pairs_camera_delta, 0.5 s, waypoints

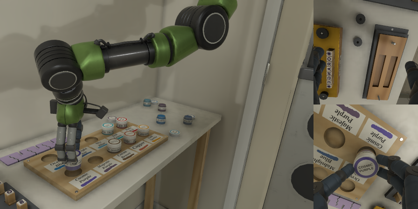R -208 118 574, -8 95 30, 4 31 -95, 33, tips 0 -26 144, 12 24 147, -12 23 147. L -481 161 219, 2 94 34, 87 16 -47, 126, tips 0 75 145, 12 -74 147, -12 -74 147. Base. Camera 378, 8 -95 -31

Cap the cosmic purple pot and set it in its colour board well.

R: position x=+0 y=+6 z=+1 rotation rx=-0.6 ry=-0.1 rz=+0.0 grip=-15 thumb thumb_x=+0 thumb_y=+20 thumb_z=-6 index index_x=+0 index_y=-18 index_z=-5 middle middle_x=+0 middle_y=-17 middle_z=-5 | L: position x=+0 y=-1 z=+1 | base forward=+0 left=+0 turn_left=+0.0
